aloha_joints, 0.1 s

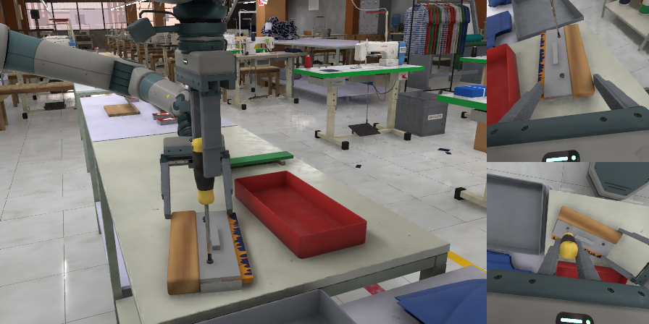R joints 115 63 -110 113 -79 88 45, 530 -380 188, 0 0 -100, -6 100 0, 31. L joints 73 14 -91 89 -77 42 -41, 551 -202 36, -15 -75 -64, -98 21 -1, 111. Torso joints 706. Base. Camera 384 -969 389, 31 90 -31, 94 -33 -2
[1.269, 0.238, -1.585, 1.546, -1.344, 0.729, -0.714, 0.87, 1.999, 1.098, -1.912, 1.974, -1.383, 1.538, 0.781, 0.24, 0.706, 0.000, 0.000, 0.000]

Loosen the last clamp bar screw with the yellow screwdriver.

[1.269, 0.239, -1.586, 1.547, -1.345, 0.727, -0.710, 0.83, 1.979, 1.100, -1.894, 1.981, -1.391, 1.539, 0.135, 0.00, 0.706, 0.000, 0.000, 0.000]
